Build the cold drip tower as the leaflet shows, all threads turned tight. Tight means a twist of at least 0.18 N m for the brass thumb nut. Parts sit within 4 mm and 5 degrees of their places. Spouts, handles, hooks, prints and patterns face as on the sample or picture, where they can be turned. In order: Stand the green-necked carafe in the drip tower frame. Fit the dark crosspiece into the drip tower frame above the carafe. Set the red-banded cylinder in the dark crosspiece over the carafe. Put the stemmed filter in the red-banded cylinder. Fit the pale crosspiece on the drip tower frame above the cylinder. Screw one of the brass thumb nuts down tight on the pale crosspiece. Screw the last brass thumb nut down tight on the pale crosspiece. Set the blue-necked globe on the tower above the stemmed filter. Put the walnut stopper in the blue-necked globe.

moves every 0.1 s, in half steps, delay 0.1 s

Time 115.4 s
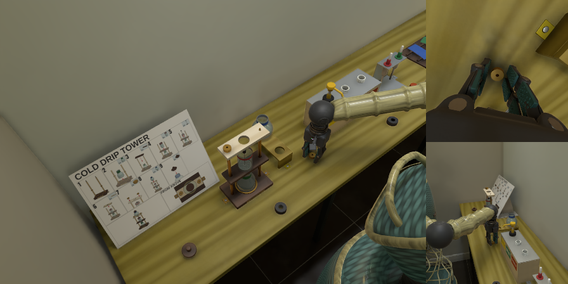C550 R570774453500600500424500565023e687694440

hold
hold
hold
R498484500500500500490
R496464499500498500500
R485440495500494500500
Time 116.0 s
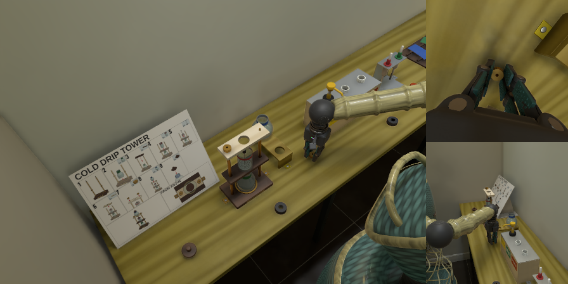C550 R569772453500600500424500564022e687693439

R472424491500492498500
R460412492500488498500e467464509
R455408489500486500500
R455406489500486500500
R453406489500486500500
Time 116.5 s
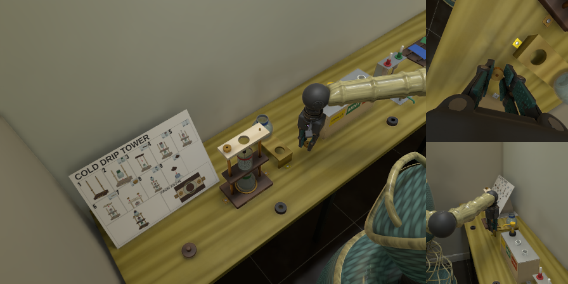C550 R561750451500600500417500556022e681684440

R451406487500486500500
R453406487500486500500
R455406489500486500500
R455408489500486500500e453462501
R451408489500486500500
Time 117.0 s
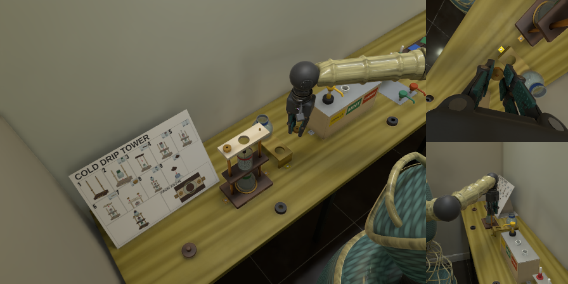C550 R548724448500600500411500545022e669670441

R448410486500486500500
R441414481500484500500
R434422475500482500500
R426438468500482500500
R419452463500482500500
